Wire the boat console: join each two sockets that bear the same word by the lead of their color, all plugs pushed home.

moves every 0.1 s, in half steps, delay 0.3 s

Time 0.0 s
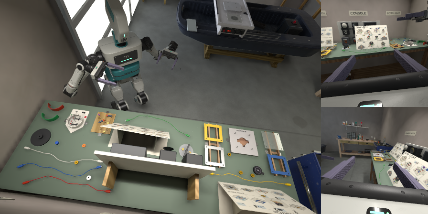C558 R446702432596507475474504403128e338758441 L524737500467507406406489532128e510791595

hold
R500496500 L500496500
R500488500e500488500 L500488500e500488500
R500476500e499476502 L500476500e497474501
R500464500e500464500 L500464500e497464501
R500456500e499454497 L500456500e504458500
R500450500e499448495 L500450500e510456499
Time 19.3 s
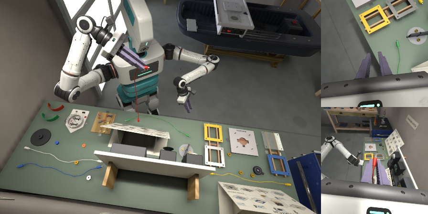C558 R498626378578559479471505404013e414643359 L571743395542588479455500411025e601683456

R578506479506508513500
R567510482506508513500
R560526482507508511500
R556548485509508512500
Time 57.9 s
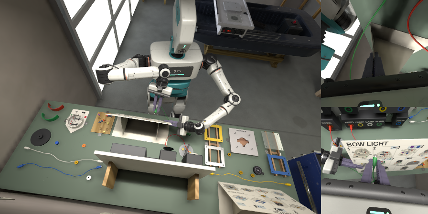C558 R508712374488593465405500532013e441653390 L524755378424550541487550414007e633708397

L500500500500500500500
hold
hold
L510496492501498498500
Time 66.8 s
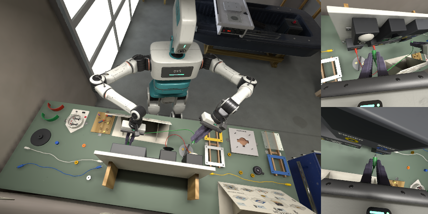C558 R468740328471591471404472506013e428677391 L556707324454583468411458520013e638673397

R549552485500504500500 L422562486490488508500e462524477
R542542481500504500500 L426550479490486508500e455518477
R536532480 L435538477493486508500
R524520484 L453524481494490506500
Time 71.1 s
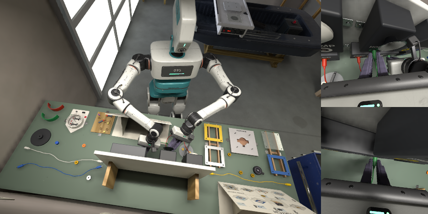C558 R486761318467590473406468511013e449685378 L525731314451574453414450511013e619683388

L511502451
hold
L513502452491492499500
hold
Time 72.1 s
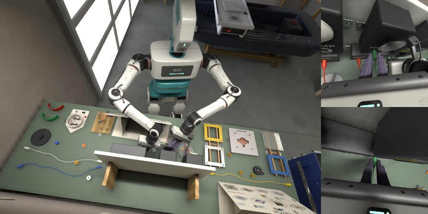C558 R486761318467591474406468511013e449686377 L525731313451572451414450512013e619683388

R494498471488498500500 L510502464
R496498484491498499500 L506502478493492500500
R499500495494498499512 L505502489496494500512
R499500497 L505502489
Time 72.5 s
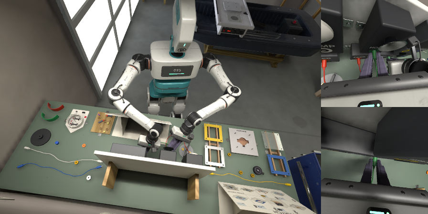C558 R486761318467590473406468511013e449685378 L525731313451572450414450511013e620683388

L505502489
hold
hold
R500500500499500502500
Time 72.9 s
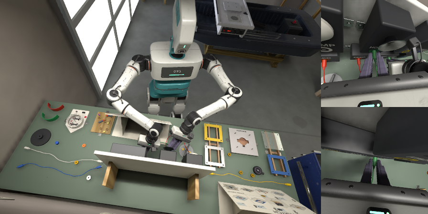C558 R486761318467590472405469511015e447685378 L525731313452571449414450511013e621683388

hold
hold
hold
R504494500498500499500 L504494505501500498500
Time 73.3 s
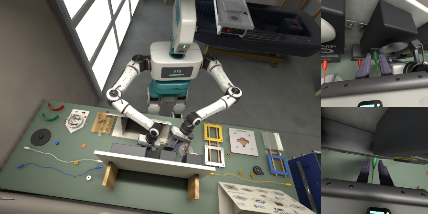C558 R486761318467590471406469511025e447685378 L526732312453571448414450510025e621683388

R506488501498498499500 L510488511501502498500
R507480504497496498500 L513480517501502498500
R510474506495496497500 L519474523502502497500
R509466508495496497500 L525468529500502496500
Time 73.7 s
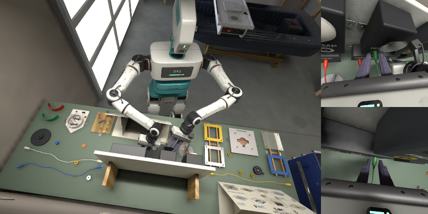C558 R486760318467590470405469511025e447685378 L527730313453571448414451510025e622682388

R509460508493494496500 L532462536501504494500
R504452509492492493500 L540454545503506490500
R494444510492488490500 L548452555503506488500e538454526
R475442511492484490500 L557456560503506483500
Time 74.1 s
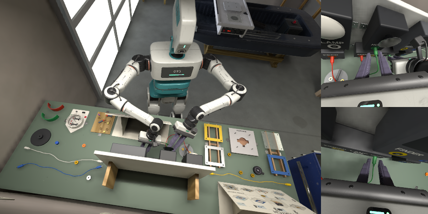C558 R489753319471589464404472508025e443681380 L532723319454573449412453512025e628677391

R456444511493482489500 L563462562504508479500
R438454509496482488500 L560474555504508479500
R425466508499482490500 L554486547504508479500
R422474509502482489500e430500577 L546492540502506480500
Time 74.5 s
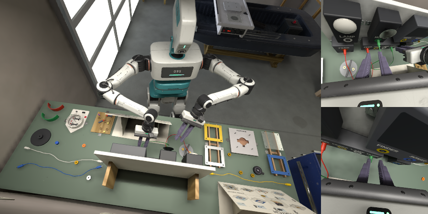C558 R483740322483588456402480499025e430678389 L544714332461579453408464515025e637668398

R422478509501482491500e440502576 L542496535501506482500
R421482515501480494500 L537500532501506487500
R420484520501480494500 L533500527502504489500
R416490524503478495500 L529500525502502489500
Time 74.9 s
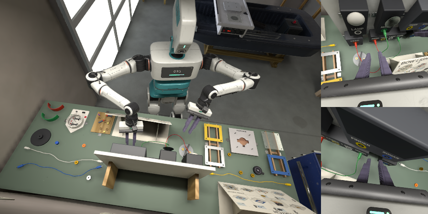C558 R466734323496589454402488485025e414678405 L555711342471585455405477520025e642664403

R411494530503476495500 L529500525502502489500
R408500536503474495500 L528502524501504491500
R405504541504474498500 L527502521501504491500
R406510543504472498500 L527500521501502491500
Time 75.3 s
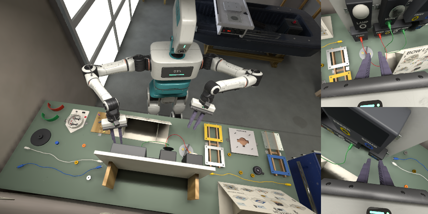C558 R448731329508590456405493468025e405682422 L562711348476587457404485522025e646662406

R409516543505470499500 L526500523501502494500
R409522543504470500500 L525500524501504494500
R408526545502470501500 L527500526501504494500
R408534547501468503500 L525500524501502494500
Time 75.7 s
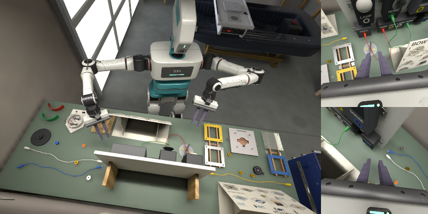C558 R427733338519590462414497449025e401685436 L567711353480588457403490524025e650662410

R411538547501468503500 L526498523501502494500
R413540548502468504500 L524498522501502494500
R414540549501466503500 L524500522501502494500
R417540548501466503500 L523500523501502494500
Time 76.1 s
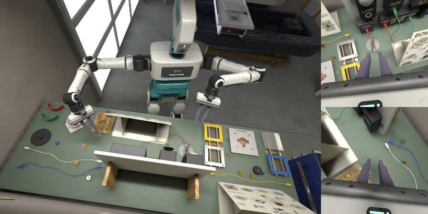C558 R406740348527591468429497430025e400686443 L573711358484589458404495527025e653662414

R419540545500470504500 L523498521500502496500
R437532534500476504500 L517498515500502496500
R459520522499484502500 L511498509
R479512511499492502500
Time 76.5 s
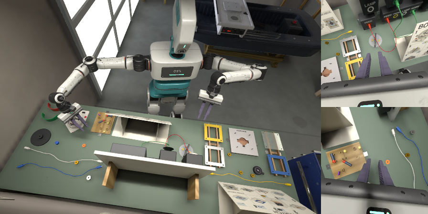C558 R388749358533591476448496415025e400686441 L578711363486590459404498528025e657662418

L502500501
hold
hold
hold
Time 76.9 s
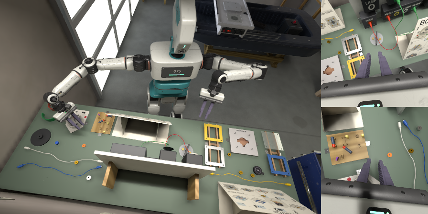C558 R382752361534591478454495411025e400686439 L580710364487590459404500529025e657662419

hold
B502500505
B507500518
B513500536
R503500495502498501500 L504502498 B519501550
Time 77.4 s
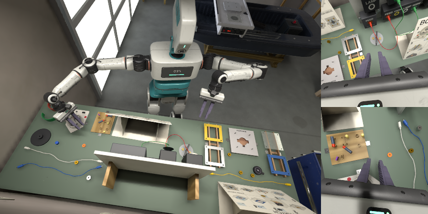C558 R382752361534591478454495411025e400686438 L580710364487590459404500528025e658662419

R505500496 B521501557
B520501554
R499500502 B516501544
B510501528
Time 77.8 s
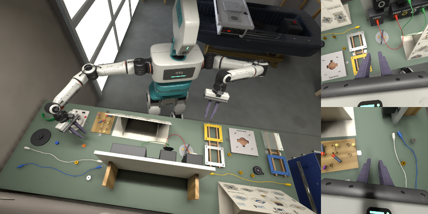C558 R397752337536591482466495406025e407686412 L593710364493590458401500517025e665662429

hold
R495500504 L497498501
hold
hold
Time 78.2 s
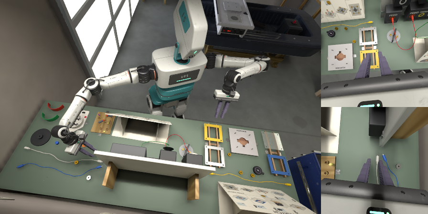C558 R415752315538592487477496403025e414686395 L606711365497590457400499505025e669662437

hold
hold
L499500502
hold
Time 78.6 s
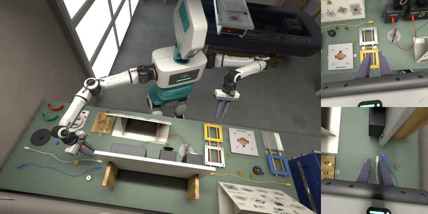C558 R414752316538592487477495403025e414686396 L605710365497590457400499505025e668662436

hold
R504512493502498501497
R508526486503496502500
R508538484503496502500
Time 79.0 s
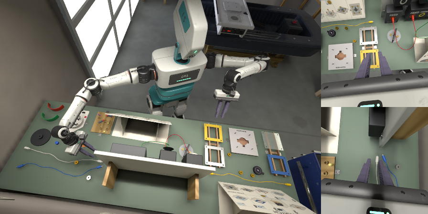C558 R414752316538592487477495403025e414686396 L605710366497590457400500505025e668662436

R508544484503496502500
R508550484503496502500
R508556484503496502500
R507560488503498502500
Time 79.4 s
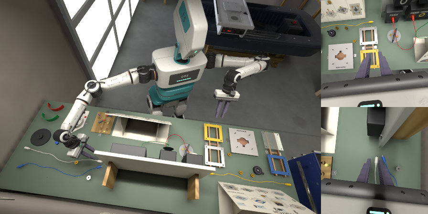C558 R415758314537592490480497402022e417687389 L605710365497590457400499505025e668662436

R505560491
R500544496
R499524497
R500512500
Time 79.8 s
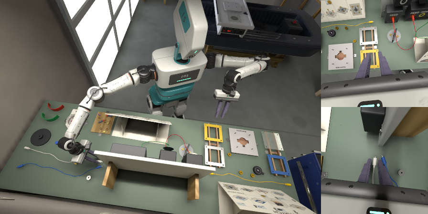C558 R417771311536593493482500402022e421691382 L605710365497590457400499505025e668662436

R500506500
R500502500502498501500
hold
hold
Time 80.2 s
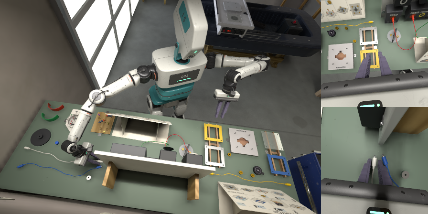C558 R417776310536593493482500402022e422692381 L606710366497590457400499505025e668662436

R500502500500500500478
hold
hold
hold
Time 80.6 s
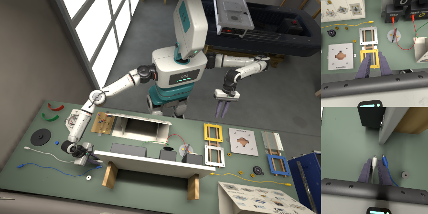C558 R417776310536593494482500402022e423692380 L606710366497590457400499505025e668662436

R499502502500500500500
hold
hold
hold
R499496502
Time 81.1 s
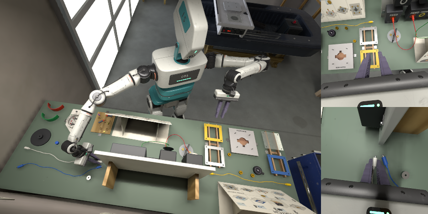C558 R417776310536593493482500402013e422692380 L606710366497590457400499505025e668662436

R501484503502500501500
R503460502503500499500
R505440503503500499500
R513422506503502499500
R519410507504502498500
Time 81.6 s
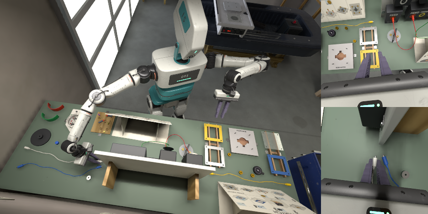C558 R417773310536593494482501402013e422691381 L605710365497590457400500505025e668662436

R524412510503504495500
R531418514503506495500
R538426518503508495500
R544434524500510496500
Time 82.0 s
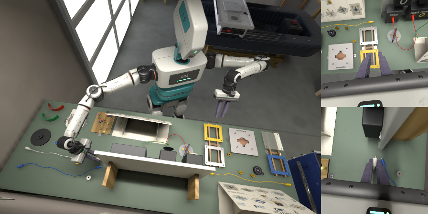C558 R420756312537593496481503402013e418686387 L605710366497590457400499505025e668662436

R553444532500516496500
R559452538502522497500
R565462535501526494500
R570472531500530493500e486514550 Le500500500
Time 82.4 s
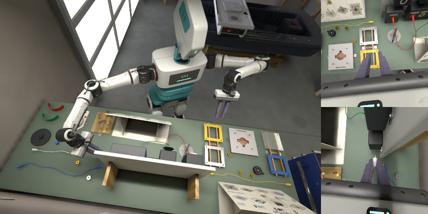C558 R429740316538592493473504404013e413685397 L605710365497590457400499505025e668662436

R574480524500534493500
R575486515497538493500
R576494506498540496500
R577500500499540497500
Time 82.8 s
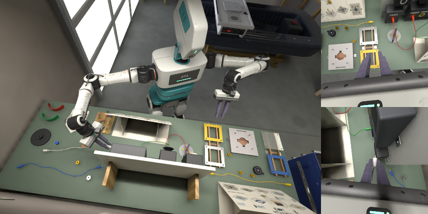C558 R443732324539591484453505412013e410688408 L605710365497590457400499505025e668662436

R576508495501540498500
R575514492502540501500
R572522492502538504500
R570532493503538502500
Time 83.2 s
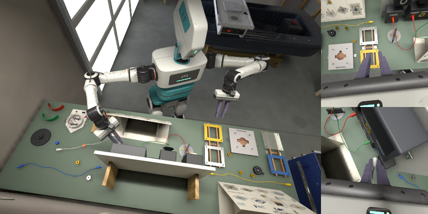C558 R460731325533590472429505430013e409687411 L605710366497590457400500505025e668662436

R564540494503538502500
R561544495502538501500
R560550497502538501500
R559554499502538501500
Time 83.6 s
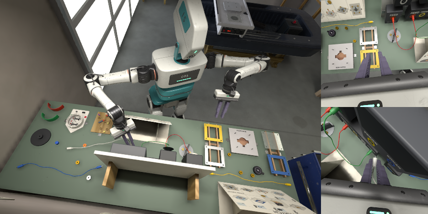C558 R476737324522591466412504453013e412686401 L606710366497590457400500505025e668662436

R558556498503538502500
R555556494503538502500e551502412
R551554489502536504500e558502416
R546548486501534503500
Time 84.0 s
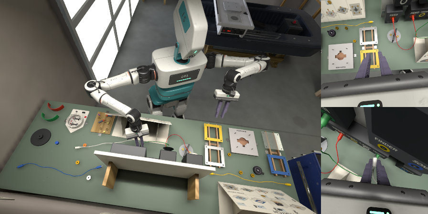C558 R489749323510592462402502480013e420686384 L605710366497590457400500505025e668662436

R534536490502526501500
R522522495502516501500
R509510496500508500500
hold
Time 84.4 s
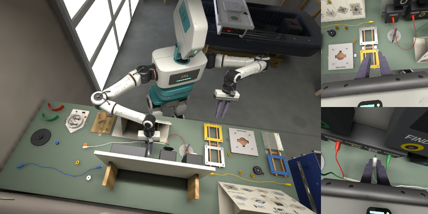C558 R501760321498593463400500506013e432688368 L606711365497590457400500505025e668662436

R500500500
hold
hold
R497498493
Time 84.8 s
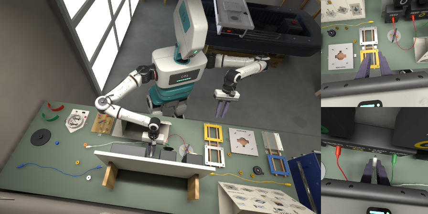C558 R502762320495593463401500512013e434688367 L605710366497590457400500505025e668662436

R494498487498500499500
R494498487
R497500489
R498500487
R498500487
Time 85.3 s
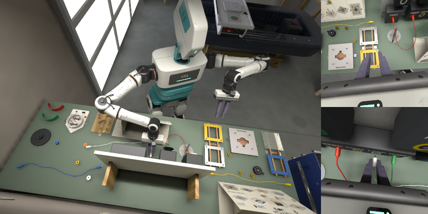C558 R502762319496593463401500512013e434688367 L605710365497590457400499505025e668662436

R496500479
R497498475
R494500475
hold
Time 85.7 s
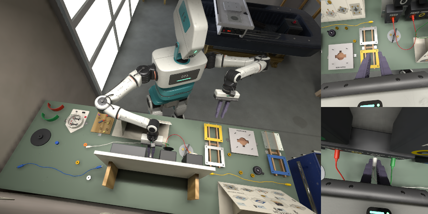C558 R501762317496593464401500511013e434688367 L606710366497590457400499505025e668662436

R495500478
hold
R495500478
R495500474
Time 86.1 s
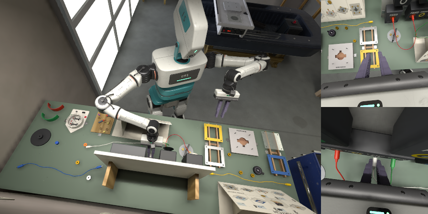C558 R501762317496594465401500511013e434688367 L606710366497590457400499505025e668662436

R494500468493502500500
R491500464490502501500
R492500460
R490500454
R490500452487502502500
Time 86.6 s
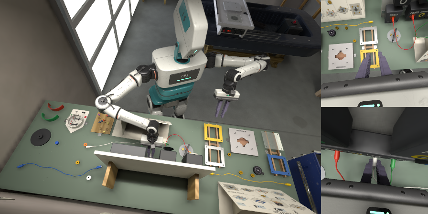C558 R501762316496594465401500511013e435688366 L606710366497590457400499505025e668662436

hold
hold
hold
hold
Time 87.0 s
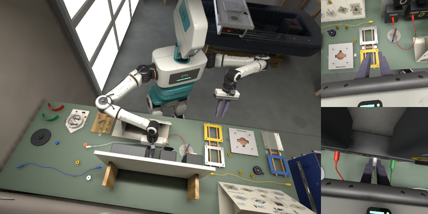C558 R501762316496593465401500511013e435688366 L606710366497590457400499505025e668662436

R490500452
R488500446
hold
R489500449488502500500
R490500459
R493500473491502499500
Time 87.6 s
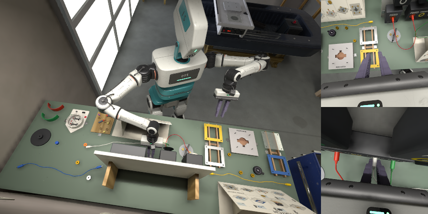C558 R501762315496594465401500511013e435688366 L606710367497590457400499505025e668662436

R497500486493502500500
R498500496495502501512
R498500499
hold
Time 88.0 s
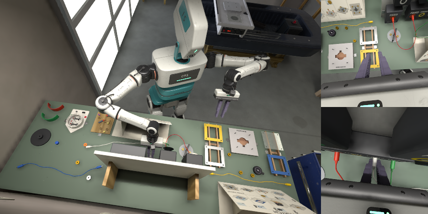C558 R501762315496594465401500511013e435688366 L606710366497590457400499505025e668662436

hold
hold
hold
hold
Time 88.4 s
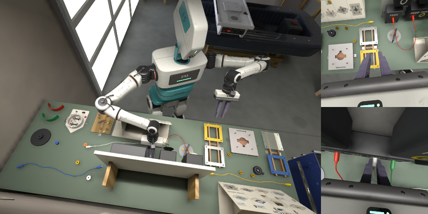C558 R501762315495593463401500512025e434689366 L606710365497590457400499505025e668662436

hold
R501492503
R501480505498502499500
R502464508e496484502
R499450513497504501500e493480503
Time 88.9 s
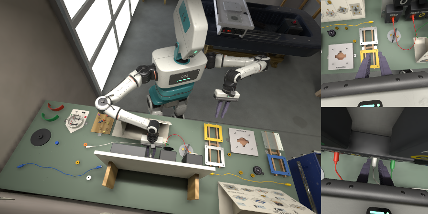C558 R501762316495593463401500512025e434688367 L605710365497590457400499505025e668662436

R489438519493508503500e489480510
R476438520491514504500e484484514
R449468518492522502500e474494527
R424504513493528503500e466504538
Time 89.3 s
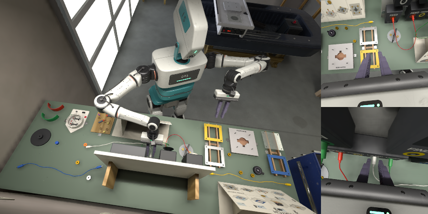C558 R501752318494592461401500515025e433685368 L605710365497590457400499505025e668662436

R408520512497530505500e459510545
R405518515500530504500e460508551
R405514517501532503500e462504554
R404514519502532501500
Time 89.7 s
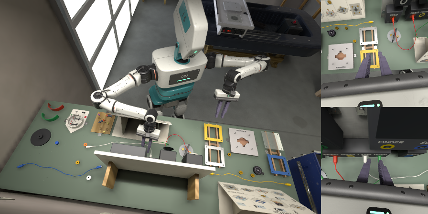C558 R488748321485589457405500532025e426685376 L605711366497590457400499505025e668662436

R403514518501530503500
R401516520501530503500
R399516520502532504500
R397516519502534504500
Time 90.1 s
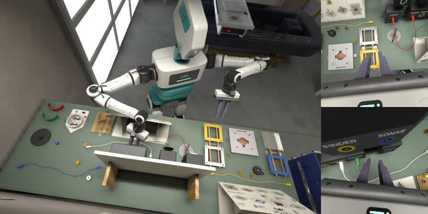C558 R466751325474589462415498553025e417686388 L605710366497590457400499505025e668662436

R395516518502536504500
R394516517502536504500
R391514514504536505500
R392512509507536504500
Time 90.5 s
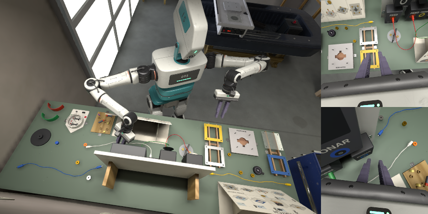C558 R443755329464589471431496573025e412686400 L605710366497590457400499505025e668662436

R391514506509538505500
R390516504510538506500
R392518500511538505500
R400520500511536505500
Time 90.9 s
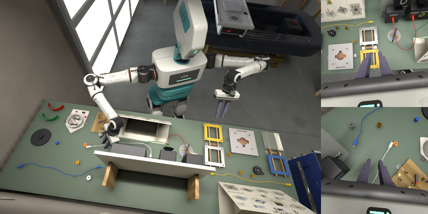C558 R419758332455589487455491589025e411686404 L605710366497590457400499505025e668662436

R423518500509528505500
R451514500505518503500
R477506500503508502500
R494502499
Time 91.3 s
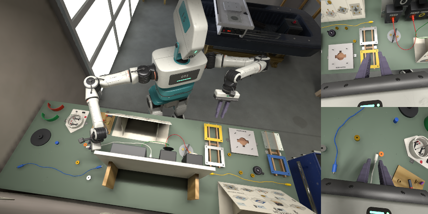C558 R396762332452587508482481597025e413686397 L605710365497590457400499505025e668662436

hold
R500500500
R502502501498500499497
R504516505489498498500
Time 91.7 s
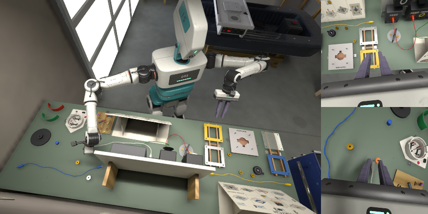C558 R392763332451586513488479597025e414687395 L605710366497590457400499505025e668662436

R508530510483496497500
R509542512481496496500
R508548510484496495500e490504532 Le502500501
R506538506490498497500
